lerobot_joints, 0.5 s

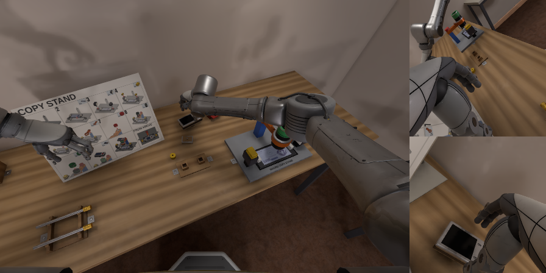R joints 68 19 -82 69 48 -43 45, 750 73 67, 0 0 -100, 82 57 0, 75, tips 11 6 134, 25 96 136, 7 97 136, -11 43 71. L joints 29 101 -46 123 126 -46 -63, 435 414 188, 0 0 -100, -23 97 0, 72, tips 11 -7 134, 25 -95 136, 7 -95 135, -11 -43 71. Torso joints 787. Base. Head 0 52. Camera 131 3 679, 62 0 -79, 0 -100 0
{"right_j1.pos": 68.1, "right_j2.pos": 18.7, "right_j3.pos": -81.6, "right_j4.pos": 68.8, "right_j5.pos": 47.7, "right_j6.pos": -43.2, "right_j7.pos": 44.7, "right_grip.pos": 72, "right_thumb_x.pos": 11.2, "right_thumb_y.pos": 5.9, "right_thumb_z.pos": 134.2, "right_index_x.pos": 25.4, "right_index_y.pos": 96.4, "right_index_z.pos": 135.9, "right_middle_x.pos": 7.1, "right_middle_y.pos": 97.1, "right_middle_z.pos": 135.7, "right_ring_x.pos": -10.8, "right_ring_y.pos": 43.5, "right_ring_z.pos": 71.0, "left_j1.pos": 29.4, "left_j2.pos": 101.3, "left_j3.pos": -46.3, "left_j4.pos": 122.6, "left_j5.pos": 126.3, "left_j6.pos": -45.7, "left_j7.pos": -63.1, "left_grip.pos": 69, "left_thumb_x.pos": 11.4, "left_thumb_y.pos": -6.7, "left_thumb_z.pos": 134.0, "left_index_x.pos": 25.1, "left_index_y.pos": -94.9, "left_index_z.pos": 135.7, "left_middle_x.pos": 6.8, "left_middle_y.pos": -94.6, "left_middle_z.pos": 135.2, "left_ring_x.pos": -11.0, "left_ring_y.pos": -43.3, "left_ring_z.pos": 71.2, "t1.pos": 787.2, "forward.pos": 0.0, "left.pos": 0.0, "turn_left.pos": 0.0, "pan.pos": 0.0, "tilt.pos": 51.6}

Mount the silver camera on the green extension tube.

{"right_j1.pos": 65.8, "right_j2.pos": 16.6, "right_j3.pos": -82.2, "right_j4.pos": 64.6, "right_j5.pos": 46.6, "right_j6.pos": -40.3, "right_j7.pos": 43.1, "right_grip.pos": 64, "right_thumb_x.pos": 12.2, "right_thumb_y.pos": 9.9, "right_thumb_z.pos": 134.2, "right_index_x.pos": 25.4, "right_index_y.pos": 93.4, "right_index_z.pos": 135.9, "right_middle_x.pos": 7.1, "right_middle_y.pos": 91.0, "right_middle_z.pos": 135.7, "right_ring_x.pos": -10.8, "right_ring_y.pos": 43.5, "right_ring_z.pos": 71.1, "left_j1.pos": 29.4, "left_j2.pos": 101.3, "left_j3.pos": -46.3, "left_j4.pos": 122.6, "left_j5.pos": 126.3, "left_j6.pos": -45.7, "left_j7.pos": -63.1, "left_grip.pos": 69, "left_thumb_x.pos": 11.4, "left_thumb_y.pos": -6.6, "left_thumb_z.pos": 134.0, "left_index_x.pos": 25.0, "left_index_y.pos": -95.0, "left_index_z.pos": 135.6, "left_middle_x.pos": 6.7, "left_middle_y.pos": -94.8, "left_middle_z.pos": 135.6, "left_ring_x.pos": -11.0, "left_ring_y.pos": -43.4, "left_ring_z.pos": 70.5, "t1.pos": 787.3, "forward.pos": 0.0, "left.pos": 0.0, "turn_left.pos": 0.0, "pan.pos": 0.0, "tilt.pos": 51.6}
